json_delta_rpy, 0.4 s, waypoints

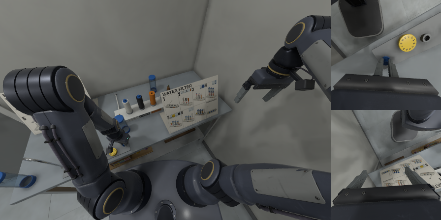R 316 -372 394, 0 0 -100, 0 100 0, 110. L 307 238 34, 0 0 -100, 24 97 0, 13. Base. Camera 45 -6 720, 59 -4 -80, -7 -100 0

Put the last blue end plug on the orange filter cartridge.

{"right": {"position": {"x": -0.6, "y": 0.3, "z": 0.2}, "rotation": {"roll": -0.1, "pitch": 0.0, "yaw": 0.0}}, "left": {"position": {"x": 12.7, "y": -13.9, "z": 56.7}, "rotation": {"roll": 0.0, "pitch": 0.0, "yaw": 1.0}, "grip": 0.00}}
